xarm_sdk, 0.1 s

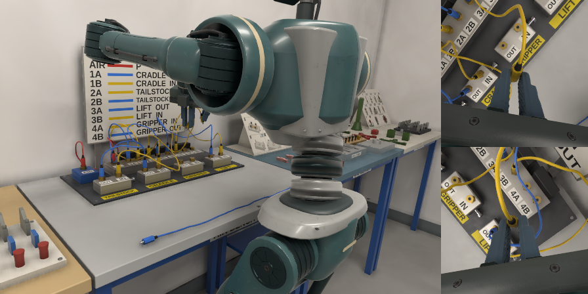R 569 -196 188, 19 29 -94, 90 -43 5, 13. L 455 -26 200, 19 -19 -96, -88 -46 -9, 12. Base. Camera -397 653 408, 69 -68 -25, -69 -72 6
right.set_servo_cartesian([569.2, -196.4, 188.3, 176.8, -20.3, 65.8])
right.set_gripper_position(97)
left.set_servo_cartesian([455.2, -25.7, 199.9, -174.9, -14.8, -63.5])
left.set_gripper_position(94)
base.move(0.0, 0.0, 0.0)

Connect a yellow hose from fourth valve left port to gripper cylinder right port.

right.set_servo_cartesian([580.5, -180.5, 167.0, 178.7, -28.7, 62.6])
right.set_gripper_position(0)
left.set_servo_cartesian([471.8, -47.5, 185.8, -176.3, -23.2, -60.6])
left.set_gripper_position(1)
base.move(-0.1, 0.0, 0.0)
